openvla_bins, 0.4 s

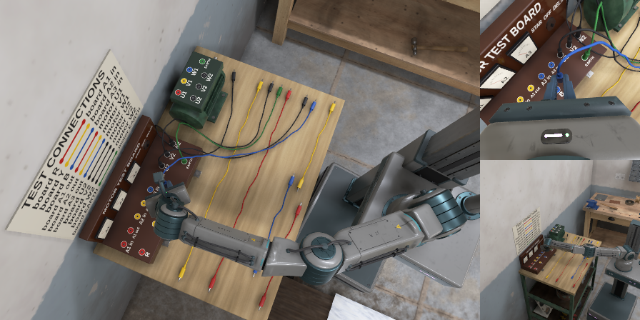R -217 77 1062, -24 -31 92, 92 -37 12, 11. Base. Camera 1171, 2 -27 -96

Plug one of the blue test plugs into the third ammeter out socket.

101 109 148 154 113 117 14 128 128 128
